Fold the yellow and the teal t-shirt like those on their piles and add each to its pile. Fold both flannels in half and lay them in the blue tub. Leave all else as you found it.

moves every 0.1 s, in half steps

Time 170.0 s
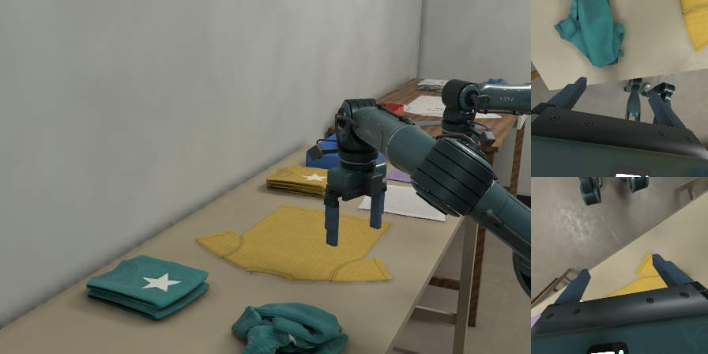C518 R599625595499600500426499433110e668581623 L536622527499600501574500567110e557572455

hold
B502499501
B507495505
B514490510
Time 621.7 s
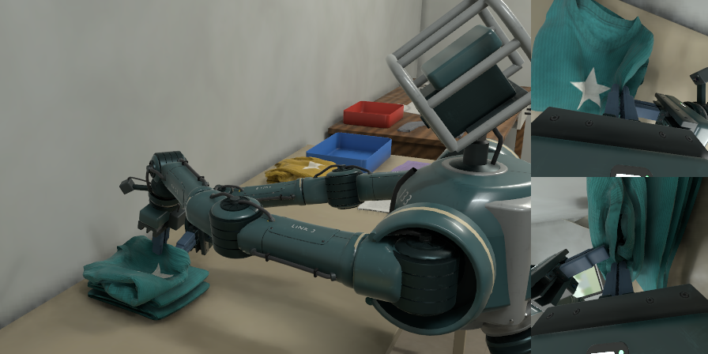C518 R447657579455529415504595531002e542626604 L438653579482594529547483586005e485607498

L502488506503500501500
L503488508503500503500
R500500500500500500500 L499500498500500500500
hold
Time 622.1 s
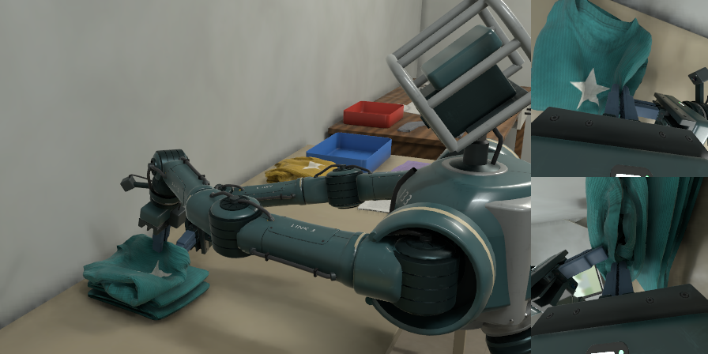C518 R447657580455529415504595530002e542626605 L438652579481594529547483586005e485606497

hold
R499502498 L500500500
hold
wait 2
R500502500500500500512
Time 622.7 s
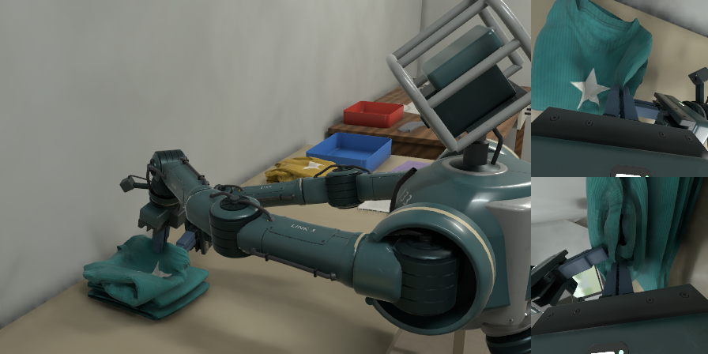C518 R447657579455529415504595530002e542626604 L438652579482594529547483586005e485606498

hold
hold
L500500500
R499498498
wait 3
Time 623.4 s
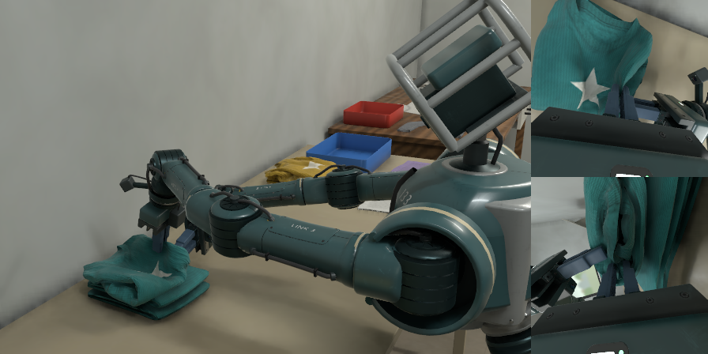C518 R447657579455529415504595530014e542626604 L438652579482594529547483586005e485606498

R503498501
R508496510502500499500
R515494520
R521494529504498499500
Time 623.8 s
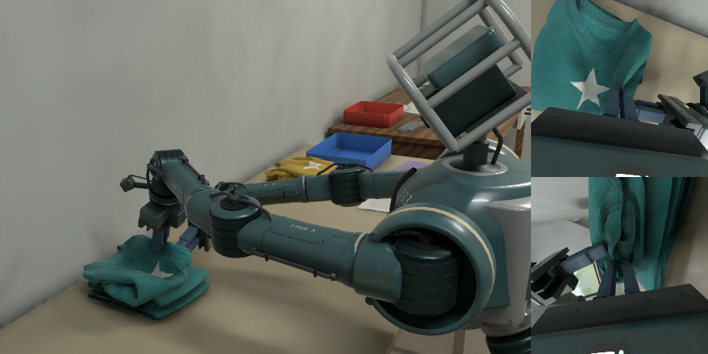C518 R450656582455530416504595532014e544625607 L438652579482594529547482586005e485606498

R521492535506498498500
R521488537509500495500
R522486539511502494500
R522484539513502494500 L501498504503500501500
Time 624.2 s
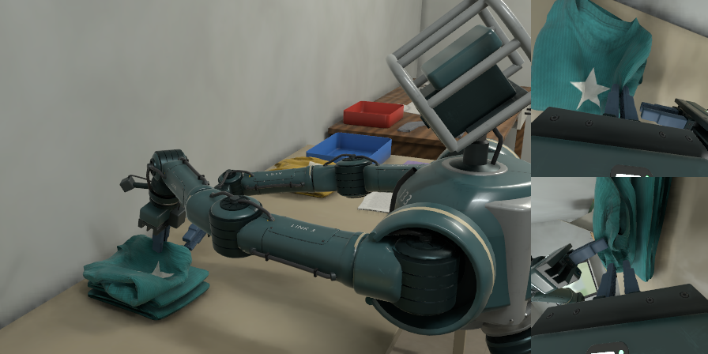C518 R454654590456537418508592538014e548622612 L438652579482594529547482586005e485606498

R522484539514502493500 L503498509505502502500
R521480542514502493500 L507498514506502504500
R521480542516500492500 L508498516506502506500
R522480539518500492500 L508500518506502506500
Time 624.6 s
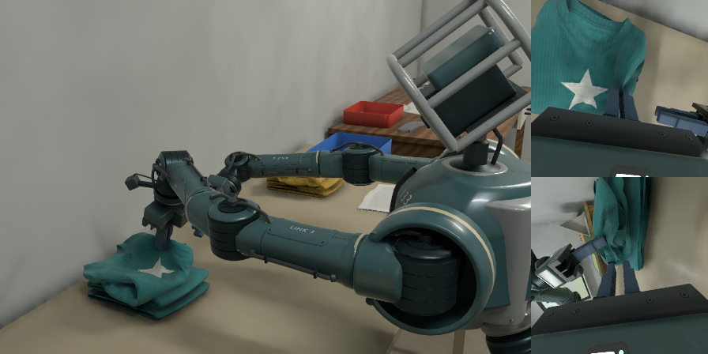C518 R459649599458549424513587548014e552616617 L440651582479592534549480585005e484607496

R521480537518502492500 L508504518506502504500
R519480536516502492500 L511506520506502504500
R518480534516502492500 L511508520506502504500
R516482528514502493500 L508508518506500504500
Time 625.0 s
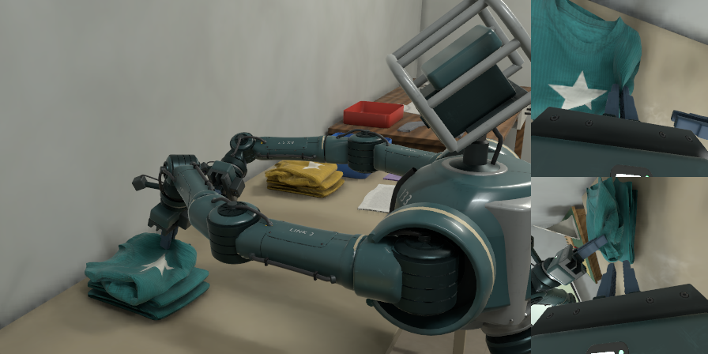C518 R463645606460560431519579558014e555609620 L442653586476590538551478583005e484609497

R515484525513502494500 L508508516506500504500
R508492516 L506506511
hold
R499500498
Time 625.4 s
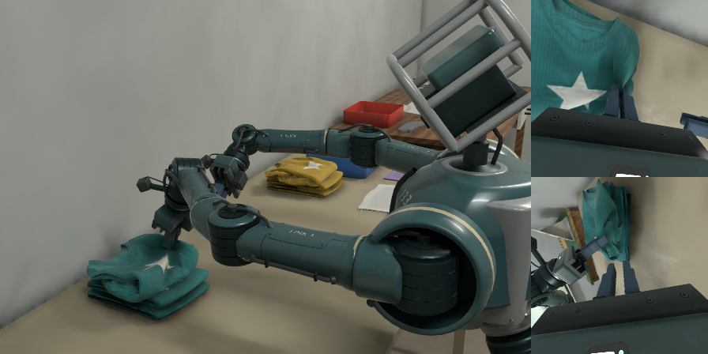C518 R464643609461564434521576561014e557606621 L443654588475588539551478583005e485610497

hold
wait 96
L500502500
L500506500
L500510500
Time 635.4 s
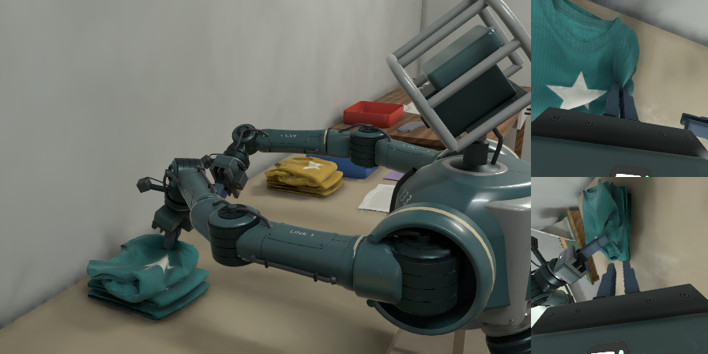C518 R464643609461564434521576561014e557606621 L443654588475588540551477583005e485610497

L500512500
L501512502
L501512502
L500512500498502501500
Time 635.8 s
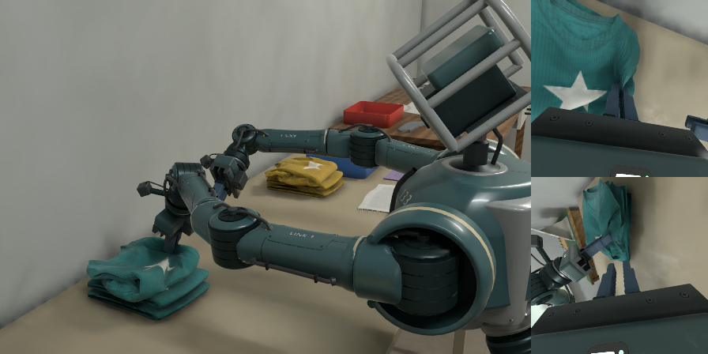C518 R464643609461564434521576561014e557606621 L443657588475588540551477583005e485611497

L500512500
L500512500
L501514502
L500512500
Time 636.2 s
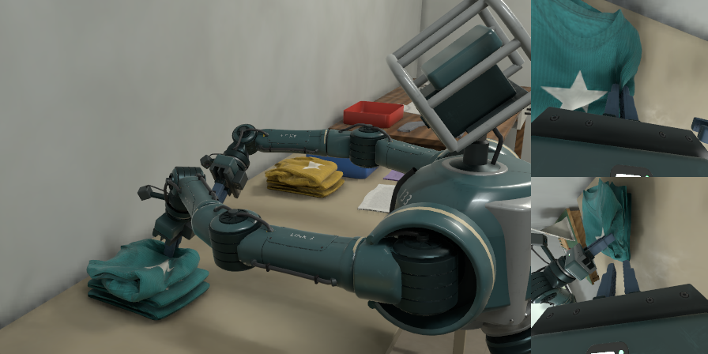C518 R464643609461564434521576561014e557606621 L443659588475588539552478583005e485612497

L500508500
hold
hold
hold
L500500500
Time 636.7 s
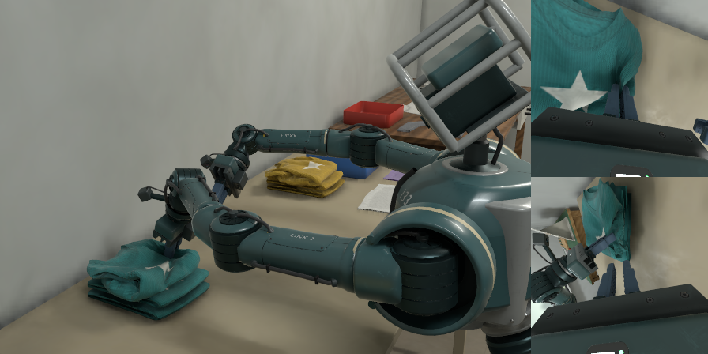C518 R464643609461564434521576561014e557606621 L443659588475588539552478583005e485613497

hold
hold
hold
L500500500
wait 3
L500502500500500500511
hold
